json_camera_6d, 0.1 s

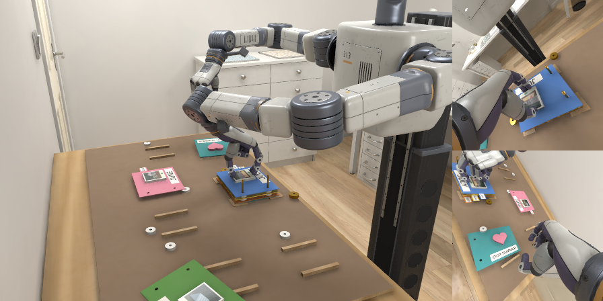R -60 -150 1325, 2 92 38, -58 32 -75, 19, tips 17 23 106, 17 71 108, 6 44 74, -10 40 66, -22 39 60. L 45 56 1075, 2 92 39, -93 16 -33, 43, tips 15 -19 124, 23 -76 125, 6 -78 125, -10 -42 60, -22 -40 54. Base. Camera 518, -2 -92 -39
{"right": {"position": [-0.060, -0.150, 1.325], "rotation": [0.812, 0.213, -0.544, -0.584, 0.320, -0.746], "gripper": 0.019, "thumb": [0.017, 0.023, 0.106], "index": [0.017, 0.071, 0.108], "middle": [0.006, 0.044, 0.074], "ring": [-0.010, 0.040, 0.066], "little": [-0.022, 0.039, 0.060]}, "left": {"position": [0.045, 0.056, 1.075], "rotation": [0.364, 0.359, -0.860, -0.931, 0.158, -0.328], "gripper": 0.043, "thumb": [0.015, -0.019, 0.124], "index": [0.023, -0.076, 0.125], "middle": [0.006, -0.078, 0.125], "ring": [-0.010, -0.042, 0.060], "little": [-0.022, -0.040, 0.054]}, "base": [0.000, 0.000, 0.000]}

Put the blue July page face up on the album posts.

{"right": {"position": [-0.060, -0.150, 1.325], "rotation": [0.812, 0.213, -0.544, -0.584, 0.320, -0.746], "gripper": 0.020, "thumb": [0.017, 0.023, 0.106], "index": [0.017, 0.071, 0.108], "middle": [0.006, 0.044, 0.074], "ring": [-0.010, 0.040, 0.065], "little": [-0.021, 0.039, 0.060]}, "left": {"position": [0.045, 0.056, 1.075], "rotation": [0.364, 0.359, -0.860, -0.931, 0.157, -0.329], "gripper": 0.056, "thumb": [0.016, -0.011, 0.124], "index": [0.023, -0.082, 0.125], "middle": [0.006, -0.082, 0.125], "ring": [-0.010, -0.041, 0.064], "little": [-0.021, -0.039, 0.059]}, "base": [0.000, 0.000, 0.000]}
